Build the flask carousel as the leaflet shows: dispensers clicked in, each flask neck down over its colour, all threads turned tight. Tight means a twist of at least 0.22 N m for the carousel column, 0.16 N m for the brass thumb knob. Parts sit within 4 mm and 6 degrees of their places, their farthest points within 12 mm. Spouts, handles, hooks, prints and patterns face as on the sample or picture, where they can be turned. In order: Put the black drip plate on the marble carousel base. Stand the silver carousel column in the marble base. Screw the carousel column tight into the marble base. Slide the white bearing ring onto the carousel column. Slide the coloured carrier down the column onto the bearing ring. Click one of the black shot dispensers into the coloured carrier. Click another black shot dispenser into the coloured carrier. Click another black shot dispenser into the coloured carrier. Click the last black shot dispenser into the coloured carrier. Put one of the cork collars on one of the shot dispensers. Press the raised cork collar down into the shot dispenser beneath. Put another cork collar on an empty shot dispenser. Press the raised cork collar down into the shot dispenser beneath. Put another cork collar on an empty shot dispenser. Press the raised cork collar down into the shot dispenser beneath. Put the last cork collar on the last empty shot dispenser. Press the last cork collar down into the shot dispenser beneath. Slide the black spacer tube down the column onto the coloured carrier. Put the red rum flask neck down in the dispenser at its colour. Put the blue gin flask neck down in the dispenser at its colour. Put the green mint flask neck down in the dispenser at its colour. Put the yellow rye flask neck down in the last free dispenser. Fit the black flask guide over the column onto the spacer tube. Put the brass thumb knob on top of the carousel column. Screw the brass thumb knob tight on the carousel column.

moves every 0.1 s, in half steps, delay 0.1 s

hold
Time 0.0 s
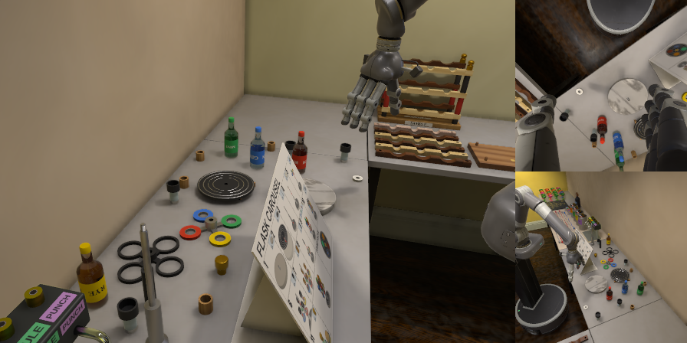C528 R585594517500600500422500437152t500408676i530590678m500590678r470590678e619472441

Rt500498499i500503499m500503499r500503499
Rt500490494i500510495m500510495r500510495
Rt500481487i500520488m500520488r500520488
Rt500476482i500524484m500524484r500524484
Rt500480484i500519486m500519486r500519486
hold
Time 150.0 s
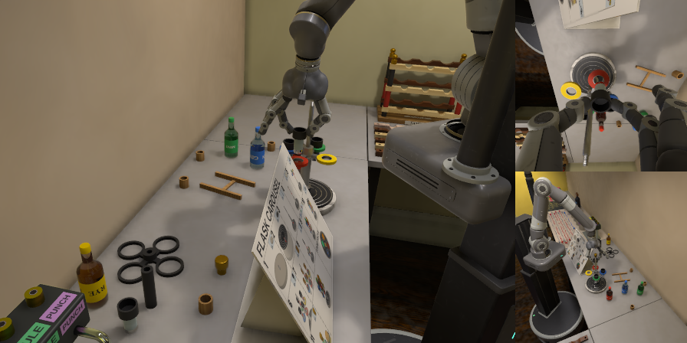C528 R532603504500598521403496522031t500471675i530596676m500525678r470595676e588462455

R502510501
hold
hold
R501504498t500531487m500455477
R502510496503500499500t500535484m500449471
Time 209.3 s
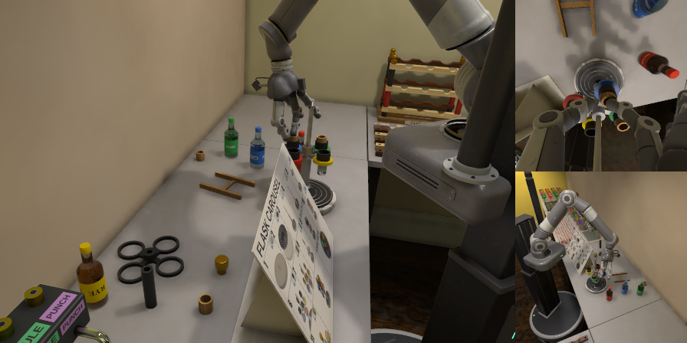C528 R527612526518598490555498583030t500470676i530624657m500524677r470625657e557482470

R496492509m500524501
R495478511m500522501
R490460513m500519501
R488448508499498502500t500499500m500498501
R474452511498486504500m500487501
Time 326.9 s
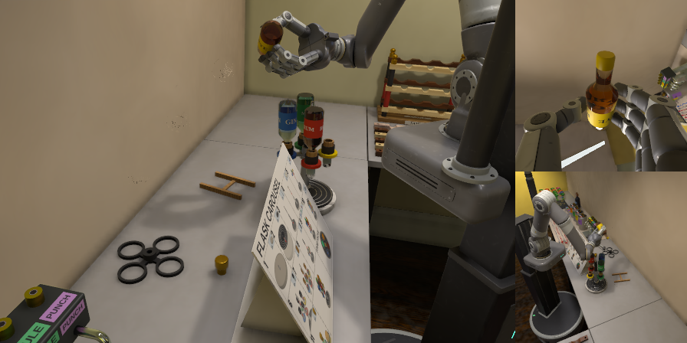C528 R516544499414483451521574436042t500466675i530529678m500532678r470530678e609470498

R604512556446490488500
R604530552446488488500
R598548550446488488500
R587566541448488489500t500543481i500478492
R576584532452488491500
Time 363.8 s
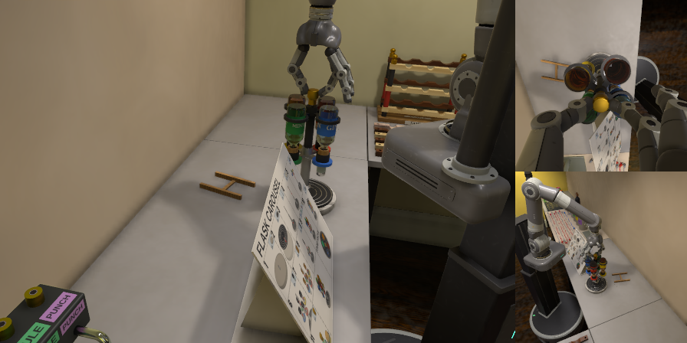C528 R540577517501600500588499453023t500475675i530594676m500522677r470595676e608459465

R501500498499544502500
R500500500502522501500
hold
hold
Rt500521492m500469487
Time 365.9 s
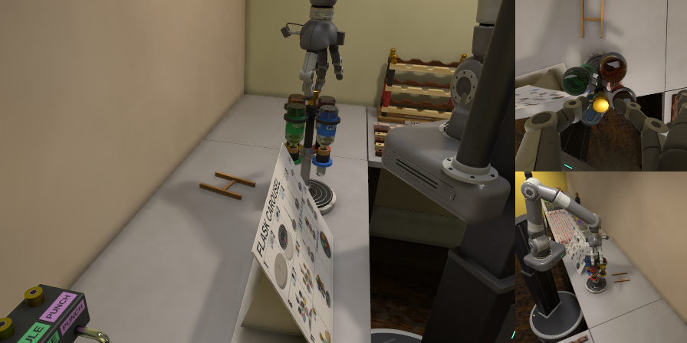C528 R540577517500600500539500592041t500467676i530624657m500532678r470624657e609459466

R500500500500406500500
R500500500500406500500
R500500500500406500500
R500500500500406500500
R500500500500406500500
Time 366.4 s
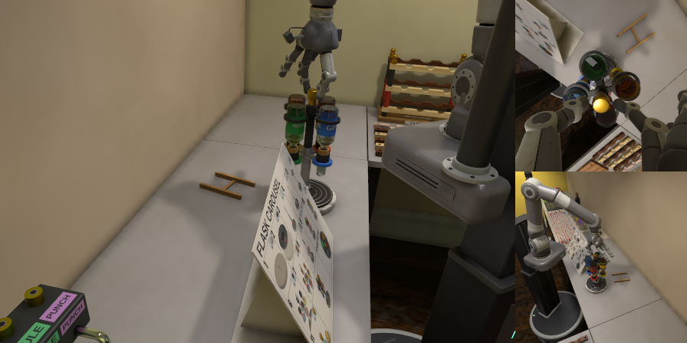C528 R540577517500600500442500582041t500467676i530624657m500532678r470624657e609459467

R500500500500406500500
R500500500501406498500e506502511
R500500500501406498500
R500500500500406500500
R501498498500406500500
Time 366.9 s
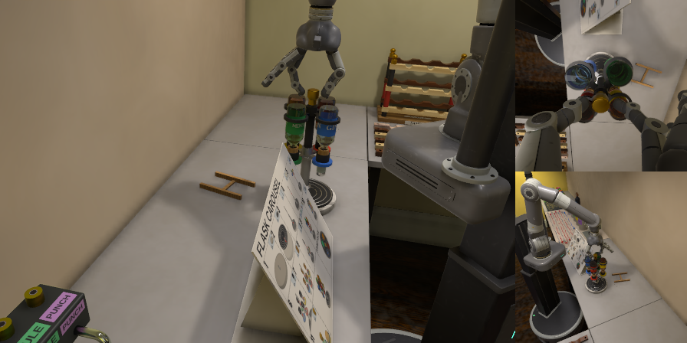C528 R540577517500600500401500513041t500467676i530624657m500532678r470624657e610459468

R500498500500406500500
R500500500500406500500
R502502501500406500500
R501500498500404500500
R500498500501402498500
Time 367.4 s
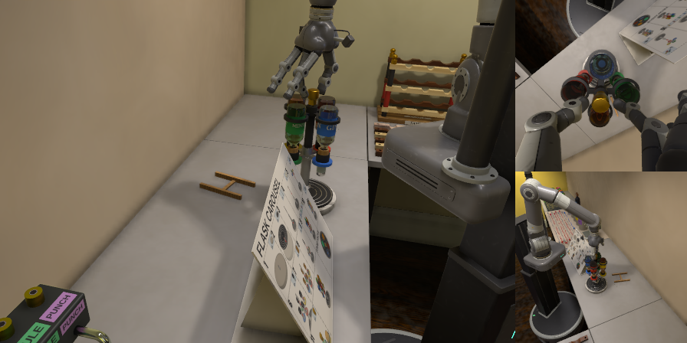C528 R540577517500600500437500423041t500467676i530624657m500532678r470624657e611459469

R500500500501400498500e509502515
R502500501500402500500
R502500501498420499500
R501500498500446500500
R500500500500470500500
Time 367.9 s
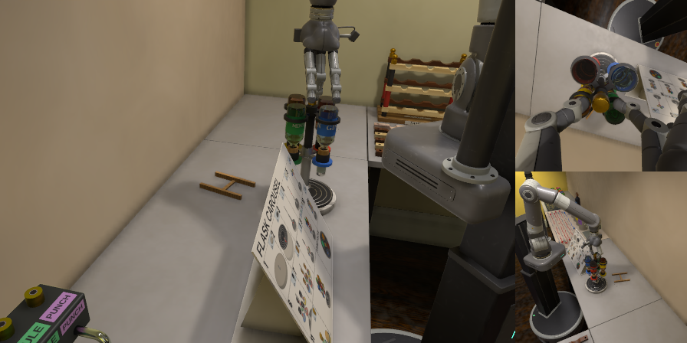C528 R540577517500600500517500402041t500467676i530624657m500532678r470624657e613459472

hold
hold
Rt500501500m500498500
Rt500509500m500490500
Rt500512500m500487500
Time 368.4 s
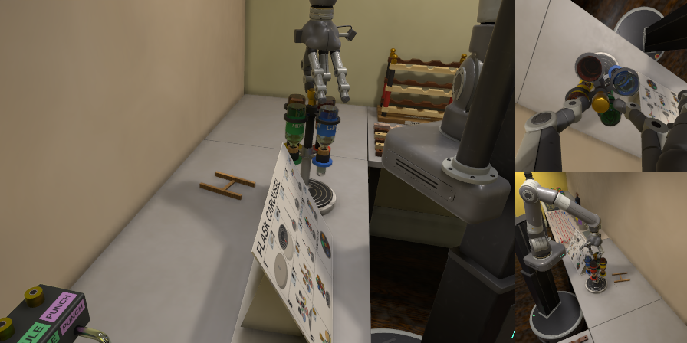C528 R540577517500600500526500403041t500467676i530624657m500531678r470624657e613459472

R500500500t500512500m500487500
Rt500501500m500498499
Rt500510496i500498502m500482492r500497503
Rt500521491i500495504m500467483r500494505
Rt500528487i500493506m500459477r500493506
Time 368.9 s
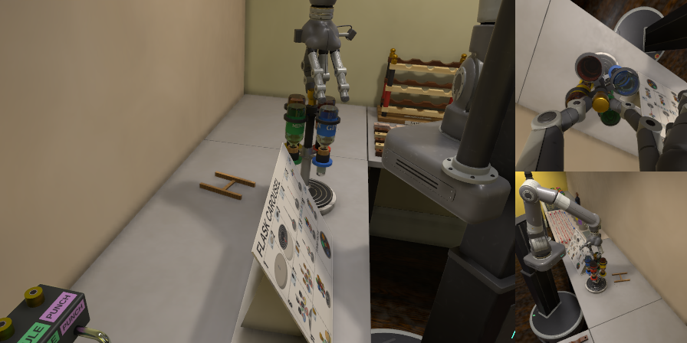C528 R540577517500600500526500403026t500473676i530624657m500523679r470624657e613459472

Ri500492506m500460478r500492506
R500498500500504500500t500528487i500492506m500458478r500492506
R500498500500512500500t500528488i500492506r500492506
R500498500500526500500i500492505r500492505
R501498498500542500500i500492505r500492505
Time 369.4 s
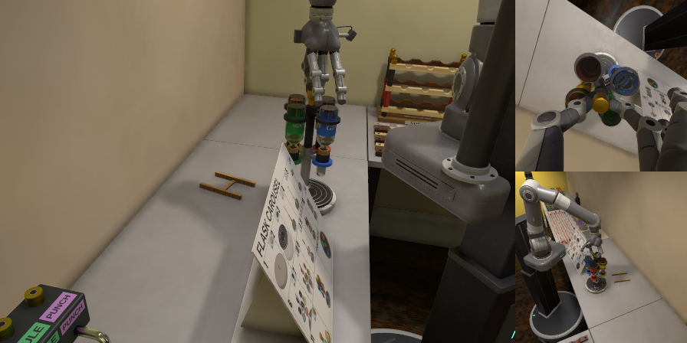C528 R540577517500600500522500402024t500475676i530613666m500522678r470612666e613459472

R501498498500564500500i500492505r500492505
R500498500500586500500i500492504r500492505
R500498500500596500500i500492504r500492504
R500498500502598501500i500493504r500494503
R500498500502598501500r500495502
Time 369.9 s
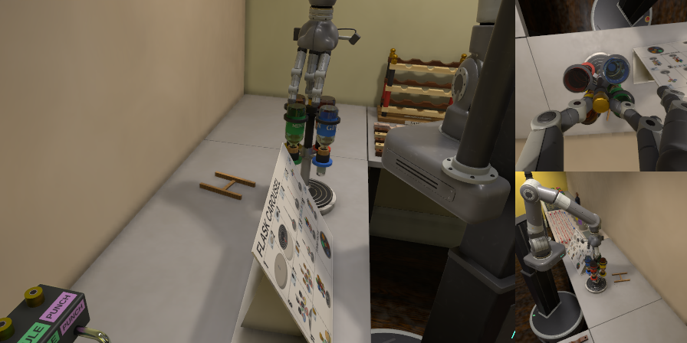C528 R540577517500600500456500410024t500475676i530601673m500522678r470600674e612459470

R500498500500600500500i500496502r500496502
R500498500500598500500
R500498500500596500500
R500498500500594500500
R500498500500594500500
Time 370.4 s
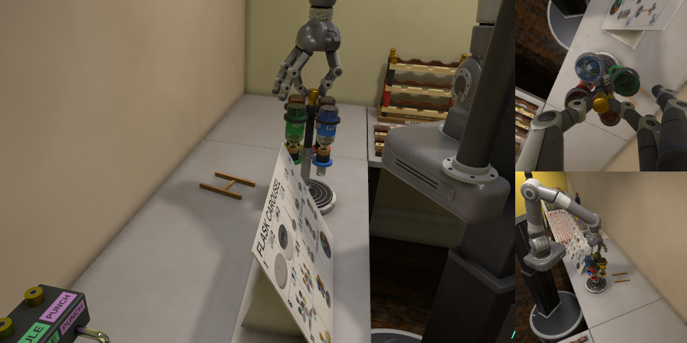C528 R540578517500600500400500493024t500475676i530595676m500522678r470594676e610459468

R500498500500594500500
R500498500500594500500
R500498500500594500500
R500498500500594500500
R500498500500594500500
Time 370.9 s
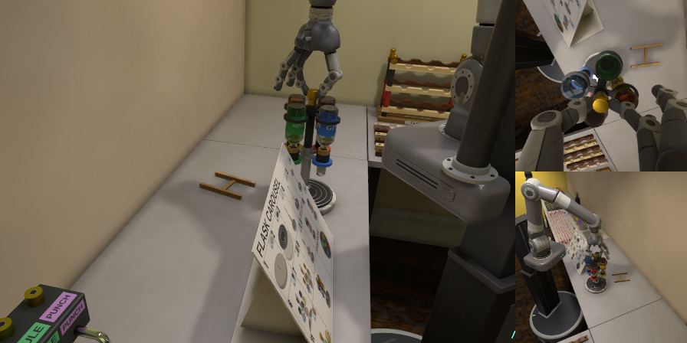C528 R540578517500600500434500575024t500475676i530595676m500522678r470594677e609459467

R500498500500594500500
R500498500500594500500
R500498500500594500500
R500498500500594500500
R500498500500594500500
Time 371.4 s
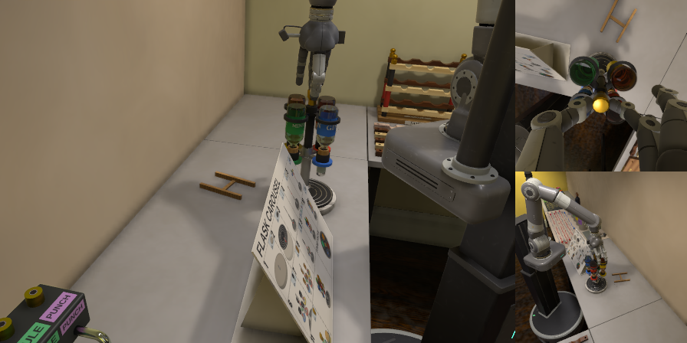C528 R540578517500600500510500600024t500475676i530595676m500522678r470594677e609459467

R500498500500594500500
R500498500500594500500
R501498498500594500500
R501498498500594500500
R501498498500594500500
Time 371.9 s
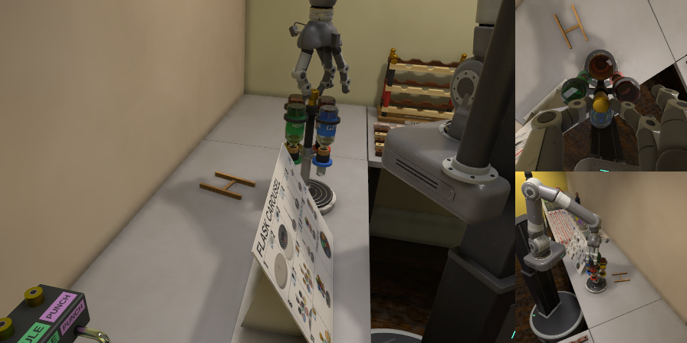C528 R540578517500600500589500545024t500475676i530595676m500522678r470594677e608459466

R500498500500594500500
R501498498500594500500
R501498498500594500500
R501498498500584500500
R500498500500562500500
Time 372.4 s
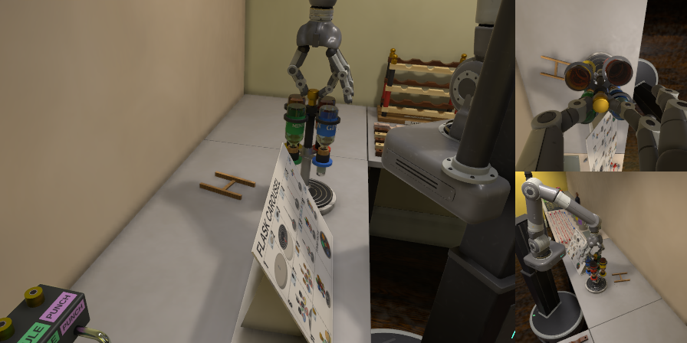C528 R540578517500600500594500465024t500475676i530595676m500522678r470594677e608459465

R500498500500538500500
R501498498500516500500
hold
hold
Rt500517493m500474489
R500498500500498500500t500503499m500495499
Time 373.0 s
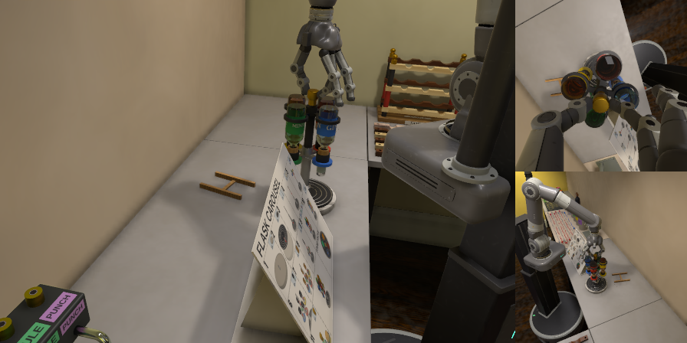C528 R540578517500600500578500437024t500475676i530595676m500522678r470594677e608459465

R500498500500492500500t500499500m500501500
R500498500500482500500t500498500m500502500
R500500500500468500500t500497500m500503500
R502500501500450500500t500494500i500505498m500506500r500506497
R502500501500430500500t500493500i500517491m500507500r500517491
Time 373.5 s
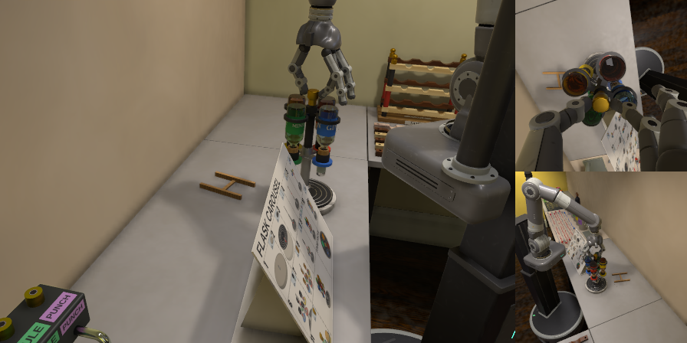C528 R540577517500600500589500453031t500471676i530595676m500526678r470594677e608459465

R500500500500414500500t500496500i500520489r500520489
R500500500500408500500i500519488m500502500r500518489e507500505
R502500501499406502500i500514490r500512491
R501500503499406502500i500509492
R498500499500406500500i500505495r500505496
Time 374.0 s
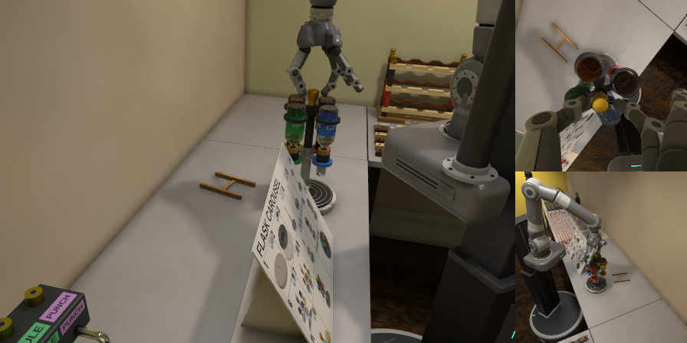C528 R540578517500600500590500544042t500466676i530621660m500532678r470618663e609459466

R500500500500406500500i500503497r500505496
R500500500500406500500r500505496
R500498500500406500500r500504497
R500498500500406500500
R500500500500406500500
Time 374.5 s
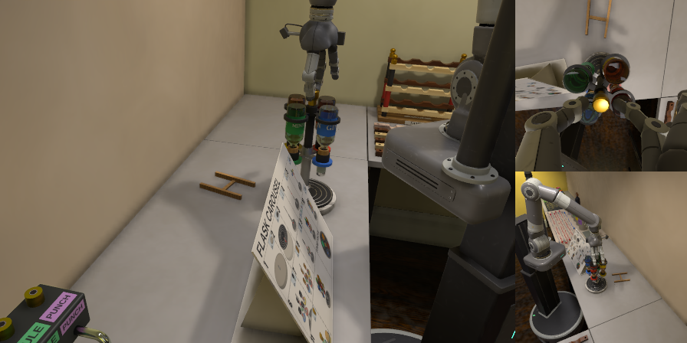C528 R540577517500600500520500598042t500466676i530625657m500532678r470624658e609459466

R500500500500406500500
R500500500500408500500
R500500500500408500500
R500500500500406500500
R500500500500406500500e506502511
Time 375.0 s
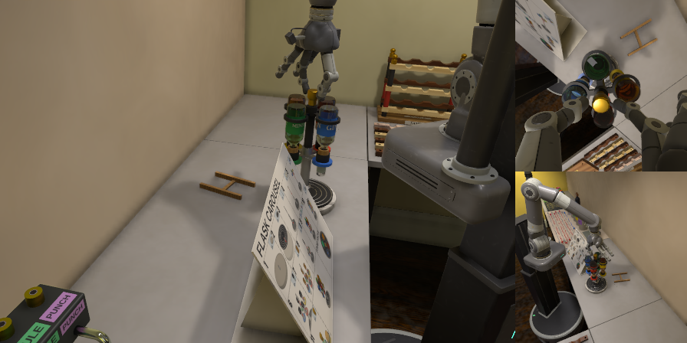C528 R540578517500600500442500582042t500466676i530625657m500532678r470624658e609459467

R500500500500406500500
R502500501500406500500
R499500497501404498500
R498500499501402498500
R500500500500402500500
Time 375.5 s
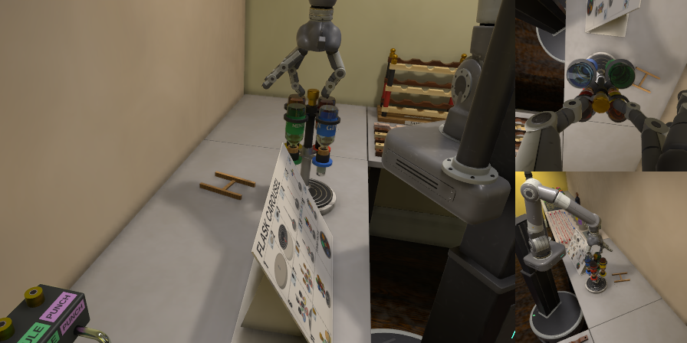C528 R540578517500600500400500502042t500466676i530625657m500532678r470624658e610459468

R502500501500402500500
R501498498500402500500
R500500500500402500500
R502500501500402500500
R502500501501402498500
